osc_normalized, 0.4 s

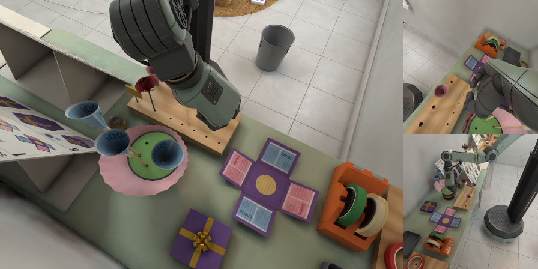R 653 157 947, -33 -20 -92, 27 92 -29, 4, tips 22 40 129, 24 73 130, 8 52 89, -13 48 80. Camera 944 165 1369, -46 -2 -89, -11 99 4

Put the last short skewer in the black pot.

[-0.037, -0.053, -0.122, 0.228, -0.145, 0.323, 0.94, 0.000, 0.000, 0.000, 0.000, 0.000, 0.000, 0.000, 0.000, 0.000, 0.000, 0.000, 0.000]
